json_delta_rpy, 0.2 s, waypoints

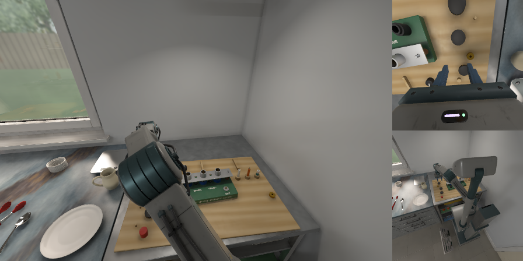R 571 259 1025, 0 0 -100, 5 100 0, 46. Base. Camera 13 138 1538, 87 -13 -48, -14 -99 0

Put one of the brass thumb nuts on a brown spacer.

{"arm": {"position": {"x": 5.6, "y": 37.1, "z": -29.2}, "rotation": {"roll": 0.2, "pitch": -0.1, "yaw": 14.8}}}
